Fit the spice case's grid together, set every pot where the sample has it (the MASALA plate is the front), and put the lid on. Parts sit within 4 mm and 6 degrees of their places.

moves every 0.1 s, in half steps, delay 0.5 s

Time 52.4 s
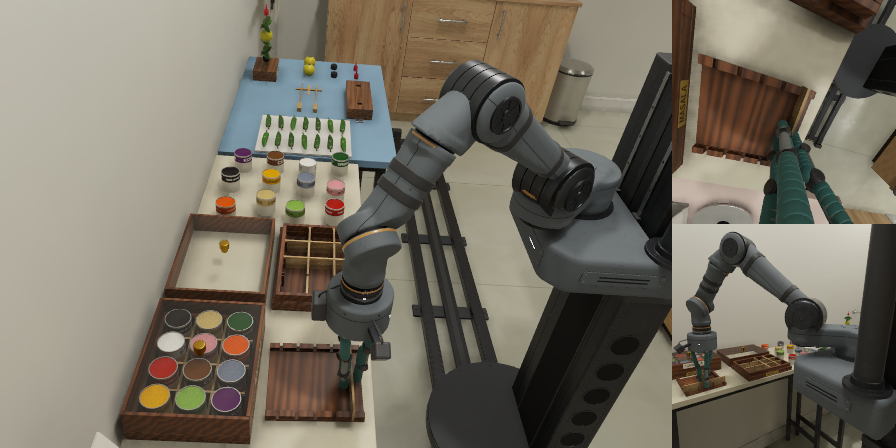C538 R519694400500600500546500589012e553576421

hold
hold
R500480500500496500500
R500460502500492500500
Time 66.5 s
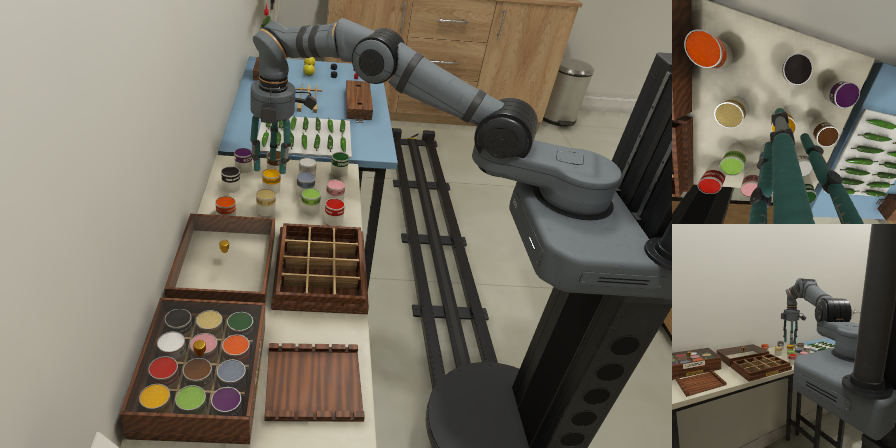C538 R473680545498600501416498554055e528599520

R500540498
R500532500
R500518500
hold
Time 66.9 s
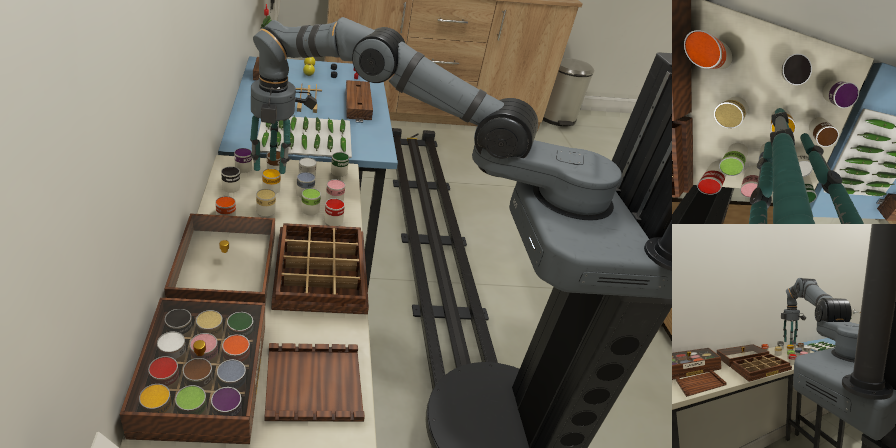C538 R473681546498600501416497554055e528599520

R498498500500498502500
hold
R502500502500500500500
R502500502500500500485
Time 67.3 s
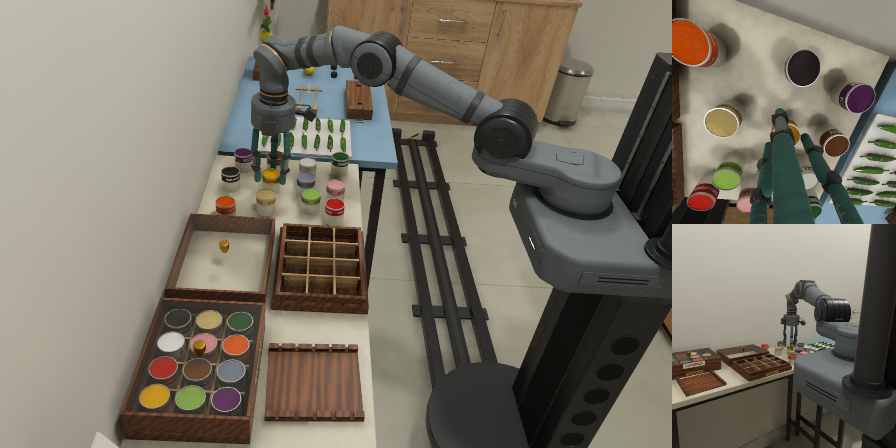C538 R473689545498600501416498554055e527601520

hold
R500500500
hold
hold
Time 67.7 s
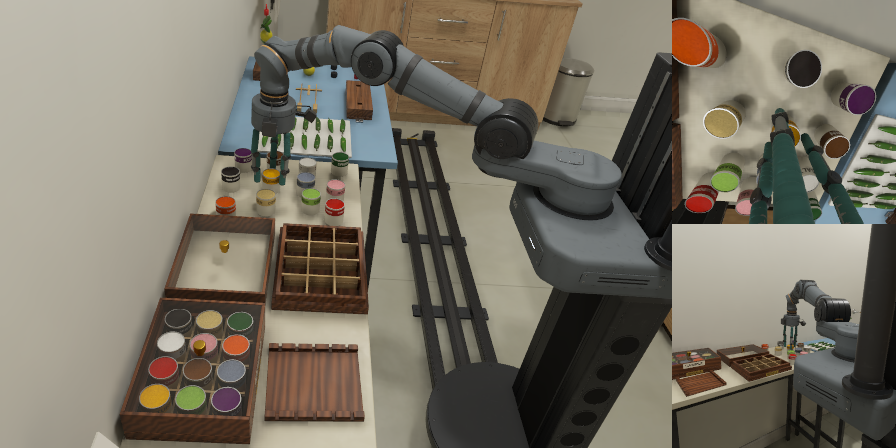C538 R473688545497600501415497553055e527600520

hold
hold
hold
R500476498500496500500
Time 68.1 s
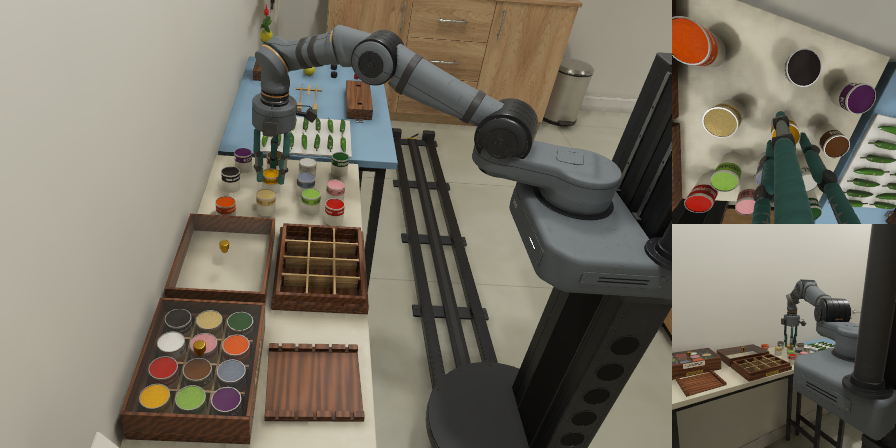C538 R473688545497600501416497553044e528600520

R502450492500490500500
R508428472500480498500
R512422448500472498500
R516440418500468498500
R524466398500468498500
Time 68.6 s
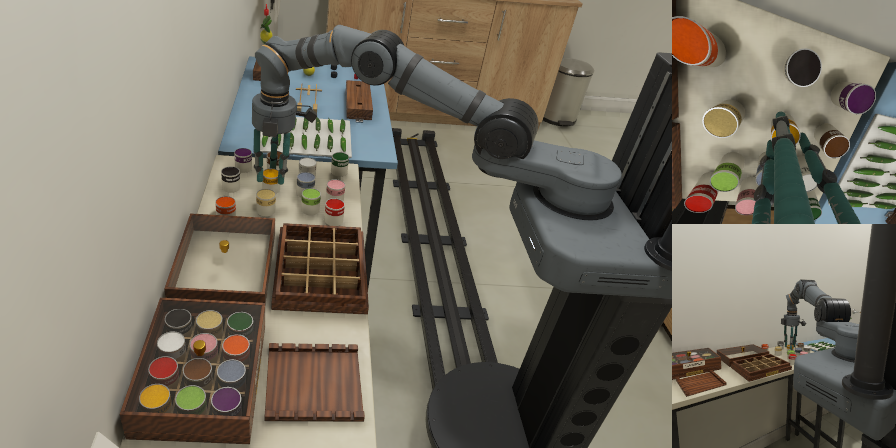C538 R473688545497600501415497553043e528600520

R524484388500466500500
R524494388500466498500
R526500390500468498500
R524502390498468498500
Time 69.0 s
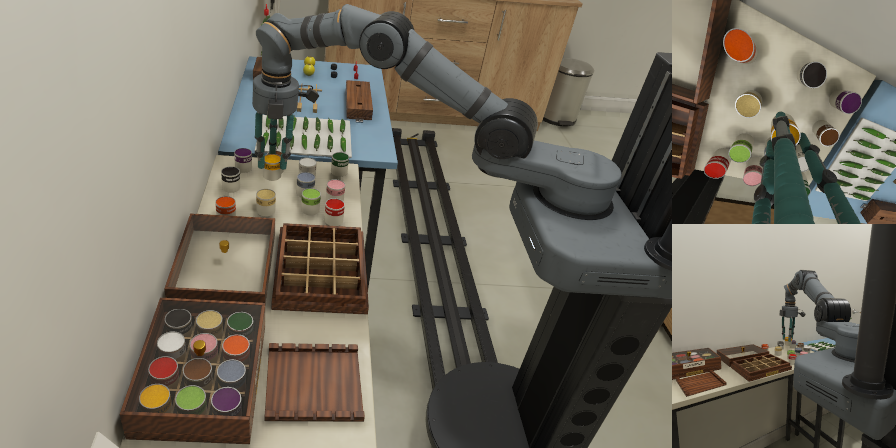C538 R474673538497600501408496538043e530590516

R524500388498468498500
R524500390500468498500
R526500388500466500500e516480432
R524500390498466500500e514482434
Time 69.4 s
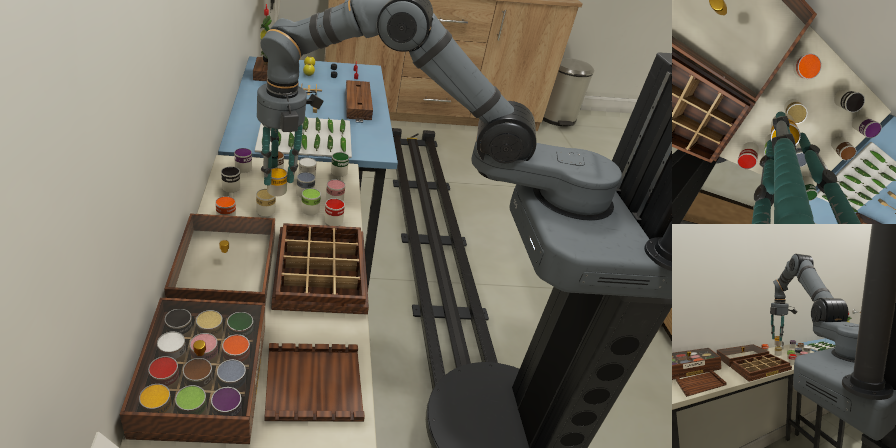C538 R479670514497600501401497514043e536576502

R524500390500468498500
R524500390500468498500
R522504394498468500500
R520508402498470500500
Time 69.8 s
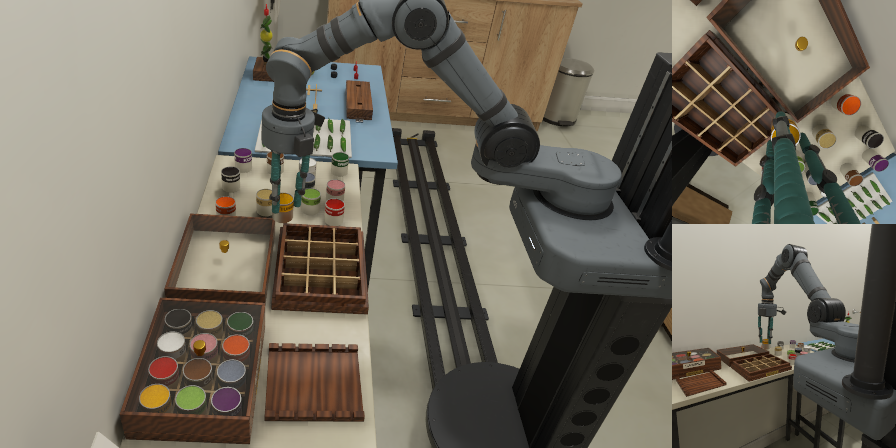C538 R485670489497600500401497489043e539569488

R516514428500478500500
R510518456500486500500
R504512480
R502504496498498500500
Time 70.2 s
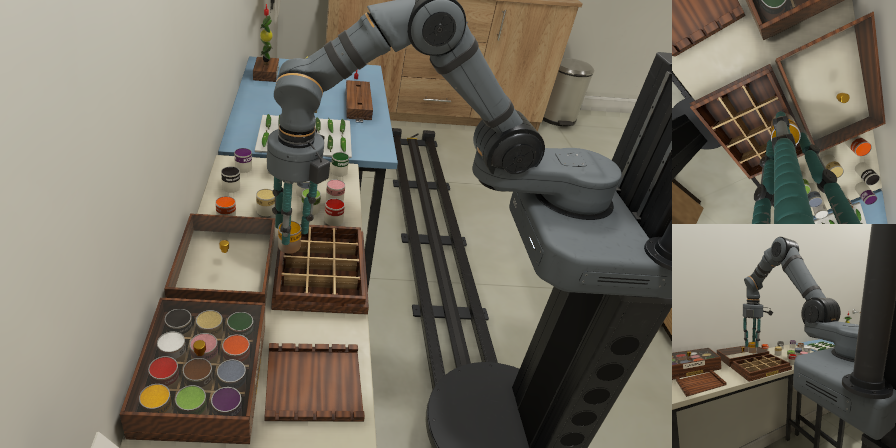C538 R490670465498600499406497465043e542566474

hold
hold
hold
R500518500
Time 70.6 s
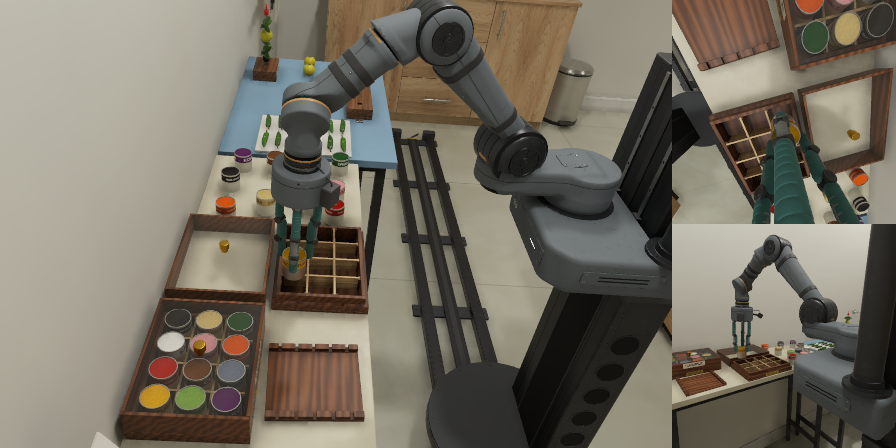C538 R493674451498600499413498451043e543567465

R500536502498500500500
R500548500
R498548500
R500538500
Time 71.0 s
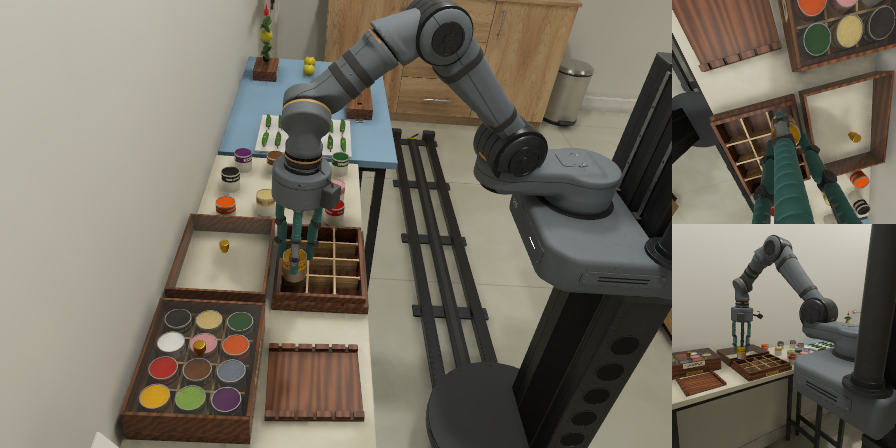C538 R493674451498600498413497451043e543567465

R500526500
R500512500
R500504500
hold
